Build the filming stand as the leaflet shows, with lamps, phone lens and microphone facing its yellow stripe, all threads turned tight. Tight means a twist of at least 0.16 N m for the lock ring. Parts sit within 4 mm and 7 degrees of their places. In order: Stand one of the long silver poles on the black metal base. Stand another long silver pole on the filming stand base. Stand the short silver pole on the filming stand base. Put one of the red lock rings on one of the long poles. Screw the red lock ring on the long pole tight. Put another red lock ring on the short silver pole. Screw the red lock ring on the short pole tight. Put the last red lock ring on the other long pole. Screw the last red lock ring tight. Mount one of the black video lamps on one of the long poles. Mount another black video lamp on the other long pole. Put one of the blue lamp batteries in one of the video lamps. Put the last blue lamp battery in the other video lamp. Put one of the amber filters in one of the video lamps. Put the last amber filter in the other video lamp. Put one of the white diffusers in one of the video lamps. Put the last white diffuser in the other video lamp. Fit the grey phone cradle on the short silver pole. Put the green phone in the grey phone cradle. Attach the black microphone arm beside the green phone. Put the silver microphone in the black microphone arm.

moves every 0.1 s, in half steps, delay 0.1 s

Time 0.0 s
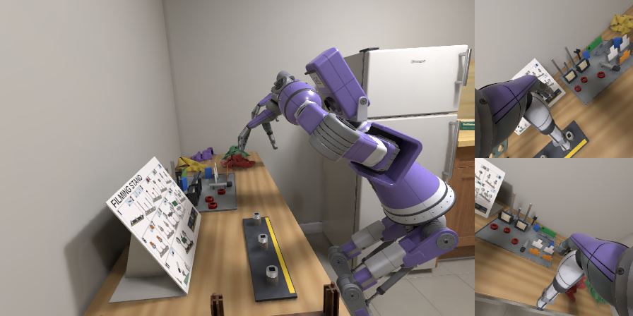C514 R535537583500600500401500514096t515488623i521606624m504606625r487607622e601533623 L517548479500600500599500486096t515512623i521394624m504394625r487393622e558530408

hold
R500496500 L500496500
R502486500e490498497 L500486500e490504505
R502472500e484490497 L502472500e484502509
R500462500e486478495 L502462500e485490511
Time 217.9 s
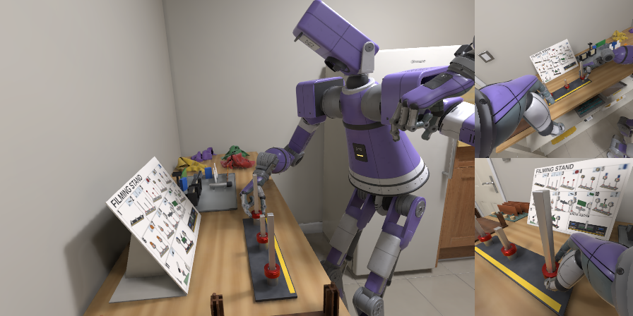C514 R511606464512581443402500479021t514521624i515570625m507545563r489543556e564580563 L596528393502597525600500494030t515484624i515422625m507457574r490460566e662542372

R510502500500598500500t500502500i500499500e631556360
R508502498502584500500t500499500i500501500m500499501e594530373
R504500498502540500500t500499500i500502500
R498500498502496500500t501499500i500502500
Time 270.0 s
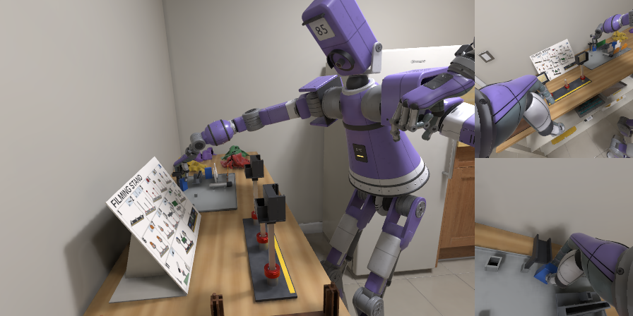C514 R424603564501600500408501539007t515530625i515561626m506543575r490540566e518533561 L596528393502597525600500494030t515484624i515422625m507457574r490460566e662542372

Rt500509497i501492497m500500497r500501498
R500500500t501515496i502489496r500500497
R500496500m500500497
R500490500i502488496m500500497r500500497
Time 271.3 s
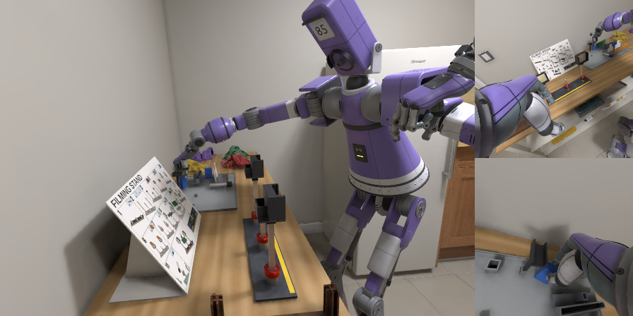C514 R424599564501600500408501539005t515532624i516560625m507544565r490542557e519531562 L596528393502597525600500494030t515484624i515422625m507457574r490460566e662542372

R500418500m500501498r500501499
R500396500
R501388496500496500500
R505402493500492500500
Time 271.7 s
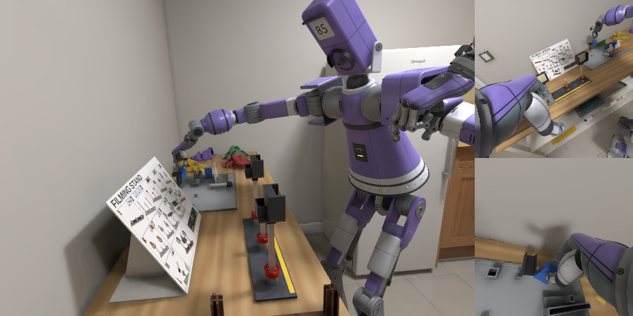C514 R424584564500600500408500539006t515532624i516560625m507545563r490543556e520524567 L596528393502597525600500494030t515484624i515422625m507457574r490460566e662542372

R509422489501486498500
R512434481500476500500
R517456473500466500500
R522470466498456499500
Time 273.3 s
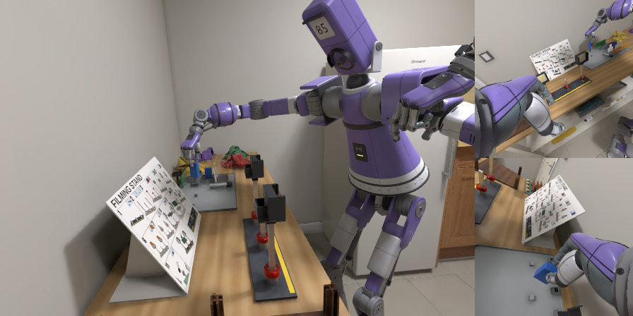C514 R447575529499600500460500408006t516532624i516560625m507545562r490543556e525523573 L596528393502597525600500494030t515484624i515422625m507457574r490460566e662542372

R538530444498428499500e468514451
R537530446498430499500
R537528446500430500500
R537528446500430500500
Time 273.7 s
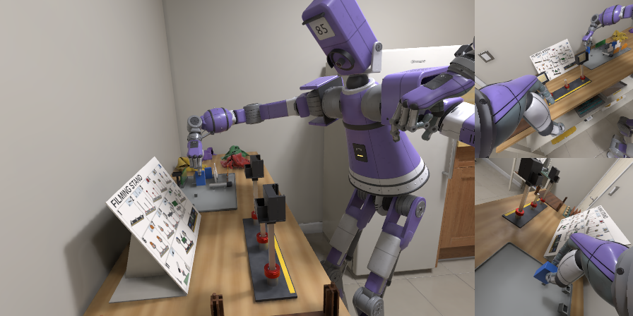C514 R455582518500600499512499401006t516532624i516560625m507545562r490543556e518526563 L596528393502597525600500494030t515484624i515422625m507457574r490460566e662542372

R538530444501428498500
R538530444501428498500
R537528446502430501500
R537528446502430501500
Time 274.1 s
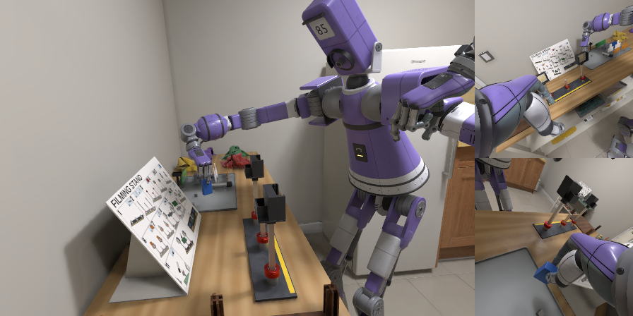C514 R463588506501600499560499420006t516532624i516560625m507545562r490543556e512530548 L596528393502597525600500494030t515484624i515422625m507457574r490460566e662542372

R538528444500428500500e486506421
R538528444500428500500e486504421
R537528446500430500500
R537530446501430498500
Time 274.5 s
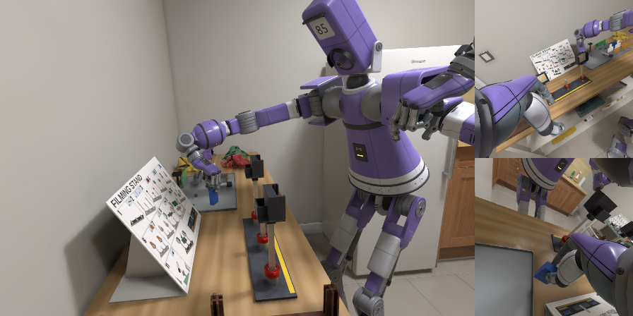C514 R471594494500600499592499461006t516532624i516560625m507545562r490543556e509532533 L596528393502597525600500494030t515484624i515422625m507457574r490460566e662542372

R530532458501446498500
R520534471502466501500
R510524487502482501500
R502508494
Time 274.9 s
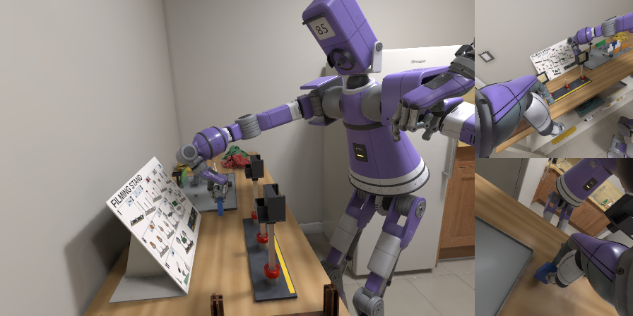C514 R477601485501600500600499500006t516532624i516560625m507545562r490543556e510536520 L596528392502597525600500494030t515484624i515422625m507457574r490460566e662542372

hold
hold
hold
R500502500
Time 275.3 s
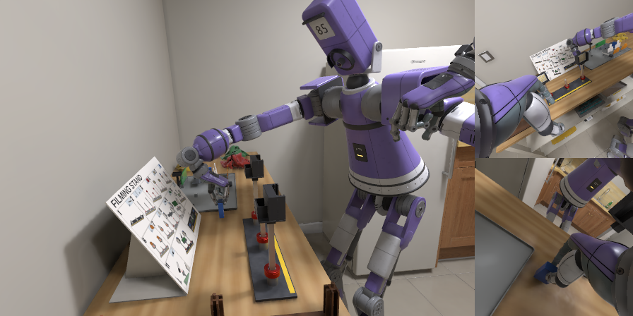C514 R478602485501600501600499503006t516532624i516560625m507545562r490543556e510536518 L596528393502597525600500494030t515484624i515422625m507457574r490460566e662542372

R502506501497500501500
R502508501497498501500
R501508503
hold
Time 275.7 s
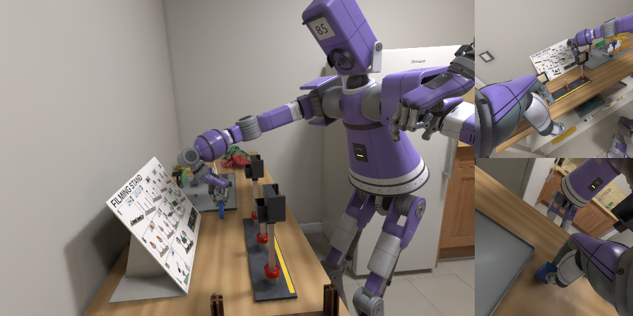C514 R478603485501600499600499504006t516532624i516560625m507545562r490543556e510537519 L596528393502597525600500494030t515484624i515422625m507457574r490460566e662542372

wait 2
R500500500t501508498i501493498
Rt500501500i500499500
Rt500499500i500501500
Rt500498500i500501500
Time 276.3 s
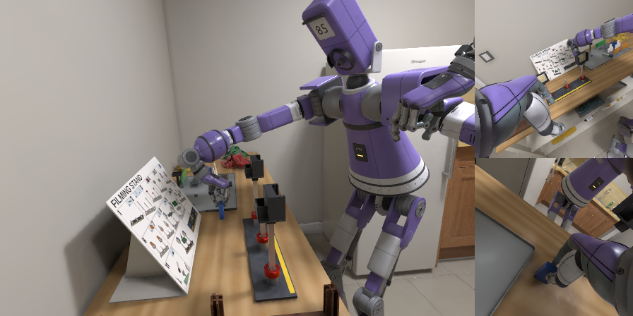C514 R478604485501600499600499504007t515531625i515561626m507545562r490543556e510537519 L596528393502597525600500494030t515484624i515422625m507457574r490460566e662542372

Rt500498500i500502500
Rt500498500i500502500
Rt500496500i499506500m500499503r500499503
Rt500497500m500499504r500499505
Ri500503500m500499508r500499505
Rm500500505r500499506
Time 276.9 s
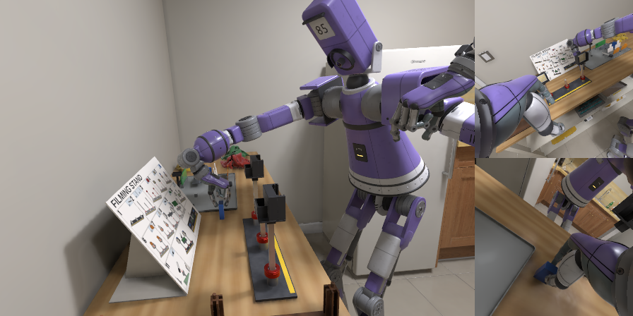C514 R478604485501600499600499503014t515527625i515567626m507544565r490542558e510537519 L596528393502597525600500494030t515484624i515422625m507457574r490460566e662542372

Rm500500503r500499505
Rm500500502r500499504
R500494500
R500480500m500500502r500499501
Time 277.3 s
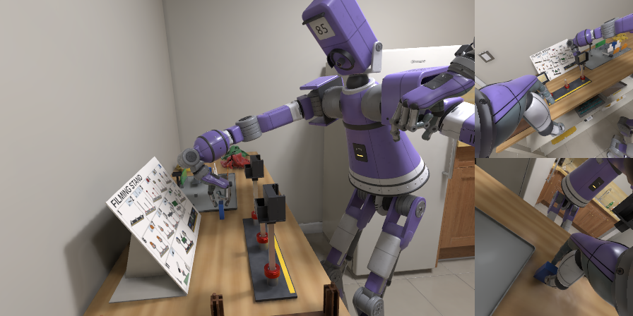C514 R478604485501600499600499504014t515526625i515568626m507544570r490541565e510537519 L596528393502597525600500494030t515484624i515422625m507457574r490460566e662542372

R500468500t500497500i500503500m499500502
R500464500499504502500t500491500i500509500m499500502r500500501
R500470500500514500500t500487500i500513500m500500502
R499480502500532500500m500500502
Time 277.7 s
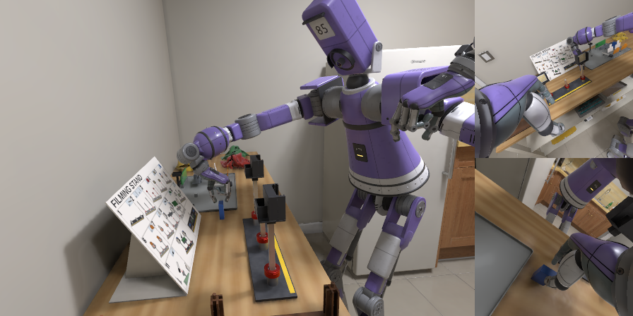C514 R478598485500600499600500503019t515523625i516571626m506543572r490540566e509535522 L596528393502597525600500494030t515484624i515422625m507457574r490460566e662542372

R500492500500552500500e500496548
R500496500500576500500e505498573
R500494500500586500500
R501496503498580499500
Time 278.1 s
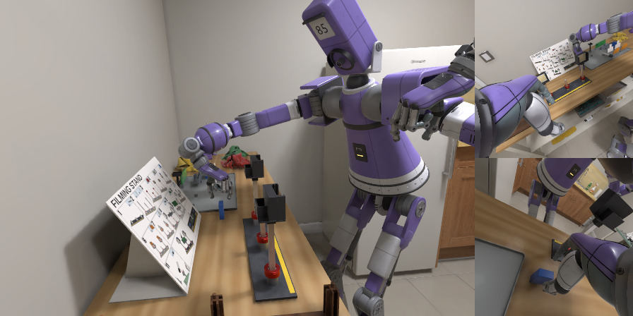C514 R478596485499600500594501467034t515513625i515581626m506543574r490540566e510534532 L596528393502597525600500494030t515484624i515422625m507457574r490460566e662542372

R502498501498568499500
R500498500498562499500
R500498500500566500500e521494567
R500500500500576500500
